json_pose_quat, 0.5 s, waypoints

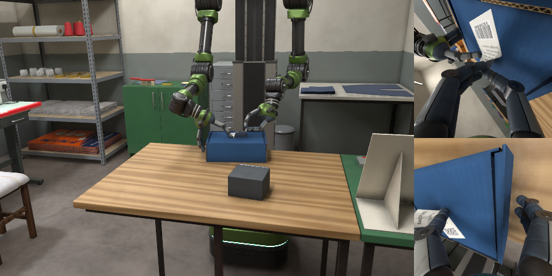R 529 -98 866, -4 43 -90, 10 -90 -43, 119, tips 0 -70 145, 12 66 146, -12 66 147. L 481 35 925, 56 -68 -48, 14 65 -75, 0, tips 0 5 145, 12 -3 144, -12 -8 148. Base. Camera 1974 222 1344, -93 -23 -30, -23 97 -2
{"right": {"position": [0.529, -0.098, 0.866], "rotation": [0.220, -0.974, -0.054, 0.010], "gripper": 0.119, "thumb": [0.000, -0.070, 0.145], "index": [0.012, 0.066, 0.146], "middle": [-0.012, 0.066, 0.147]}, "left": {"position": [0.481, 0.035, 0.925], "rotation": [0.295, -0.060, 0.859, -0.414], "gripper": 0.000, "thumb": [0.000, 0.005, 0.145], "index": [0.012, -0.003, 0.144], "middle": [-0.012, -0.008, 0.148]}, "base": [0.000, 0.000, 0.000]}

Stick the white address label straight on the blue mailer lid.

{"right": {"position": [0.528, -0.096, 0.861], "rotation": [0.208, -0.977, -0.053, 0.011], "gripper": 0.103, "thumb": [0.000, -0.062, 0.147]}, "left": {"position": [0.479, 0.035, 0.925], "rotation": [0.314, -0.048, 0.856, -0.408], "thumb": [0.000, -0.004, 0.141], "index": [0.012, -0.001, 0.144], "middle": [-0.012, 0.005, 0.142]}}
